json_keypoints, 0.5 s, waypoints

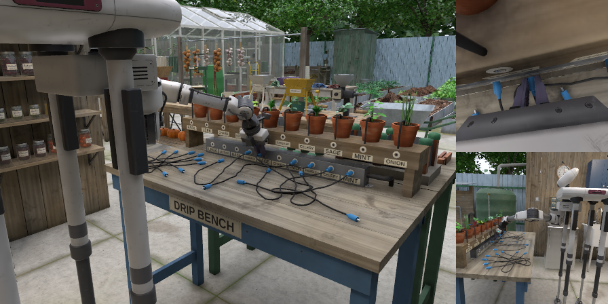R 849 56 55, 49 1 -87, 2 -100 0, 12. Base. Camera -272 -782 438, 71 65 -26, 67 -74 -1
{"arm": {"points": [790.7, 55.4, 159.9, 849.2, 72.5, 55.3, 849.7, 40.1, 55.3]}, "base": [0.0, 0.0, 0.000]}

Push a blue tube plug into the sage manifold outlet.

{"arm": {"points": [791.4, 55.6, 160.4, 850.3, 83.2, 56.4, 851.4, 31.8, 56.1]}, "base": [-0.1, 0.0, 0.000]}
